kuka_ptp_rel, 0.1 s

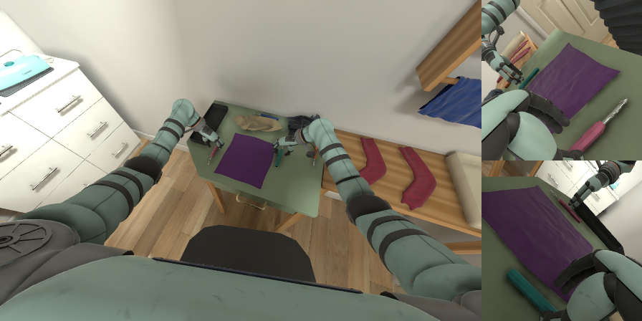R joints 40 17 -17 65 83 -88 -34, 535 -111 797, -1 1 -100, 25 97 0, 32, tips 12 17 104, 18 61 105, 3 62 105. L joints 46 20 -8 49 98 -112 -59, 527 198 798, 0 -1 -100, 18 98 -1, 32, tips 13 -17 104, 18 -62 106, 4 -62 105. Torso joints 285. Base. Camera 108 10 1398, 51 8 -85, 13 -99 -1

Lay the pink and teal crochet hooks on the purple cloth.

R: PTP_REL {A1 -0.01, A2 -0.32, A3 -0.03, A4 -0.97, A5 -0.35, A6 0.80, A7 -1.00}
R: GRIP(32.3)
L: PTP_REL {A1 0.42, A2 -0.29, A3 0.02, A4 -1.77, A5 -0.73, A6 1.08, A7 -1.63}
L: GRIP(32.3)
